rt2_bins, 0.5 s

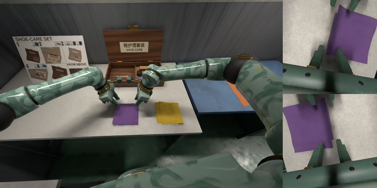R 479 -60 851, 5 36 -93, 98 -17 -1, 32. L 503 52 851, -5 -32 -95, -99 17 -1, 32. Base. Head -12 52. Camera 147 -16 1348, 60 -13 -79, -21 -98 0

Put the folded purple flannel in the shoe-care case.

0 125 131 104 127 128 116 181 125 127 103 128 128 116 180 128 128 128 128 128
